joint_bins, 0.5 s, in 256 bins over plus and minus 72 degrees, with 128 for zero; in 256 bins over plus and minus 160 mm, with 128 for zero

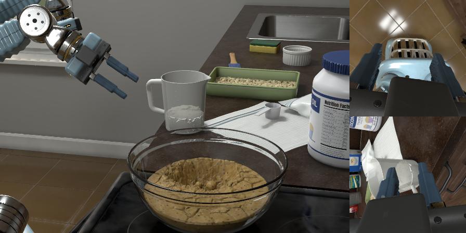R joints 38 -39 25 95 -29 63 88, 310 -405 1034, 59 -59 -54, -67 0 -74, 32. L joints -38 8 -2 67 -19 103 24, 408 121 962, 20 -10 -97, -12 -99 8, 73. Torso joints 236. Camera -200 -1412 1380, 50 80 -35, 85 -53 -1

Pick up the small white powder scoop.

108 139 94 119 163 115 137 85 113 127 141 135 120 101 140 171 128
